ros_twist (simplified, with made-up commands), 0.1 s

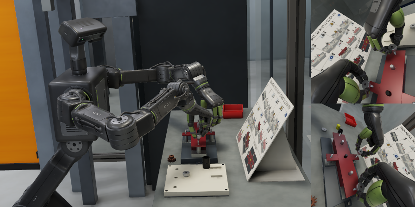R 489 -120 114, 0 1 -100, 70 71 0, 17, tips 16 31 124, 24 64 125, 6 62 125, -10 43 56, -22 41 51. L 540 8 116, -1 1 -100, -72 69 1, 16, tips 15 -30 124, 23 -61 125, 6 -61 125, -10 -43 56, -22 -42 51. Base. Camera 525 -1689 703, -12 95 -28, 99 10 -7

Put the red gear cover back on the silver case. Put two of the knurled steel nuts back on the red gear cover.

right_twist: {linear: {x: 0.000, y: 0.000, z: 0.000}, angular: {x: 0.00, y: 0.00, z: 0.00}}
right_gripper: {position: 0.002}
right_thumb: {thumb_x: 0.000, thumb_y: 0.000, thumb_z: 0.000}
right_index: {index_x: 0.000, index_y: 0.000, index_z: 0.000}
right_middle: {middle_x: 0.000, middle_y: 0.000, middle_z: 0.000}
right_ring: {ring_x: 0.000, ring_y: 0.000, ring_z: 0.000}
right_little: {little_x: 0.000, little_y: 0.000, little_z: 0.000}
left_twist: {linear: {x: 0.000, y: 0.000, z: 0.000}, angular: {x: 0.00, y: 0.00, z: 0.00}}
left_gripper: {position: 0.002}
left_thumb: {thumb_x: 0.000, thumb_y: 0.000, thumb_z: 0.000}
left_index: {index_x: 0.000, index_y: 0.000, index_z: 0.000}
left_middle: {middle_x: 0.000, middle_y: 0.000, middle_z: 0.000}
left_ring: {ring_x: 0.000, ring_y: 0.000, ring_z: 0.000}
left_little: {little_x: 0.000, little_y: 0.000, little_z: 0.000}
cmd_vel: {linear: {x: 0.000, y: 0.000}, angular: {z: 0.00}}
